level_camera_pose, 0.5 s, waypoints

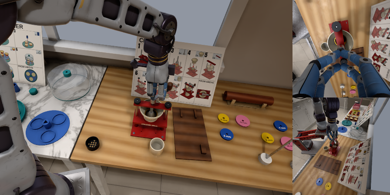R 74 472 432, 12 99 -3, 27 -1 96, 0, tips 19 -7 146, 18 5 147, -18 5 146, -18 -8 146. Base. Camera 708, 5 75 66, 100 -7 0
R519618358512599497527499596000t500500500i500500500m500500500r500500500 B500500500

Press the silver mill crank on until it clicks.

R519621358t500502498i500496498m500496498r500505497
